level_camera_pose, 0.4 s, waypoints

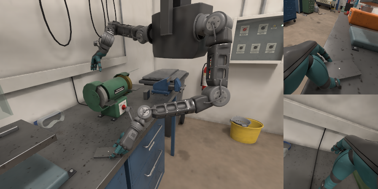R -332 151 956, -15 98 -15, -72 -1 69, 96, tips 15 -12 123, 21 106 124, 4 106 125, -13 107 122. L -154 452 487, -70 71 3, 3 -1 100, 31, tips 17 -16 125, 18 -80 126, 6 -44 65, -10 -42 57. Base. Camera 1364, -2 35 94, 100 6 0
R417538489485598485428499569096t500500500i500500500m500500500r500500500 L462613372430571503503499600031t500500500i500500500m500500500r500500500 B500500500

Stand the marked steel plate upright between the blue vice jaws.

L461599372430571506508499600016t503457484i503545483m500500498
